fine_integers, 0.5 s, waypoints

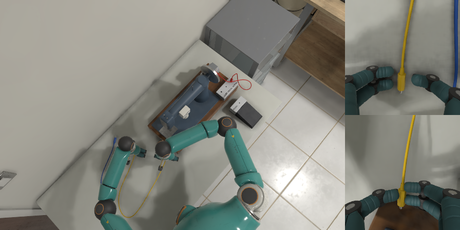R 438 -52 849, 0 1 -100, 75 67 0, 6, tips 0 -13 129, 12 10 130, -12 10 131. L 567 72 801, 0 -1 -100, 75 67 0, 27, tips 0 22 129, 12 -21 131, -12 -22 131. Base. Camera 182 -14 2295, 28 -13 -95, -56 -83 -6
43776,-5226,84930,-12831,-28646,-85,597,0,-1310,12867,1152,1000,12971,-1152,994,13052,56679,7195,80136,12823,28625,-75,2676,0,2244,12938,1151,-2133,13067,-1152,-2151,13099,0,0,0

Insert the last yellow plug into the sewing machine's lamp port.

43766,-5218,84925,-12829,-28645,-81,0,0,-548,12432,1151,398,12686,-1152,298,12671,56681,7202,79680,12816,28623,-61,1738,0,1842,12928,1151,-1652,13026,-1152,-1664,13044,1,-15,0
